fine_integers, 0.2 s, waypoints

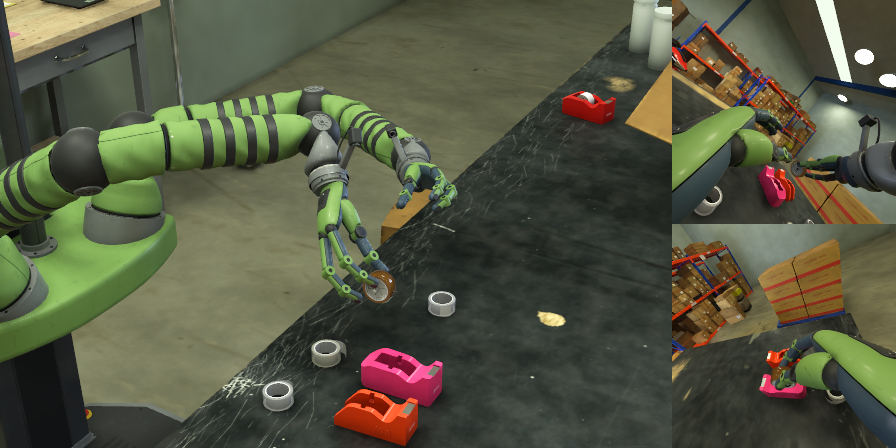R 837 -28 167, 78 7 -62, -3 -99 -14, 33, tips 18 55 144, 24 88 145, 6 117 144. L 765 131 180, 0 -99 -10, -94 3 -34, 50, tips 19 -60 144, 25 -124 139, 6 -126 144. Camera 1527 -1199 986, -49 73 -48, 84 54 -3
83667,-2810,16748,-27244,1363,-13073,3281,1828,5495,14380,2374,8831,14492,646,11721,14373,76486,13095,17951,10870,-15504,14004,5007,1885,-6020,14375,2465,-12433,13912,610,-12620,14384

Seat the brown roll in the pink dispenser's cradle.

84478,-4475,14425,-26790,1024,-14243,1799,2286,5794,14280,2310,8456,14477,643,11743,14370,76039,16664,18383,10836,-15512,13980,4982,1928,-6049,14366,2458,-12434,13909,542,-12558,14341
